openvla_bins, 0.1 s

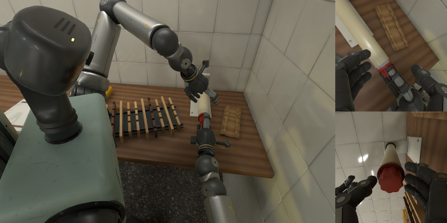R 163 46 778, 13 -60 79, 1 80 60, 49, tips 0 -35 145, 23 32 146, 0 32 146, -23 32 146. L 157 -53 725, 50 48 72, 66 33 -68, 72, tips 0 45 145, 23 -44 147, 0 -44 146, -23 -44 147. Base. Camera 630, 0 -79 -61

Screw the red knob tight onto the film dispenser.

128 128 128 125 142 109 98 128 128 128 128 128 128 128 128 128 128 128 128 128 128 128 128 128 128 146 128 128 128 128 128 128 128 128 128 128 128 128 128 128 128
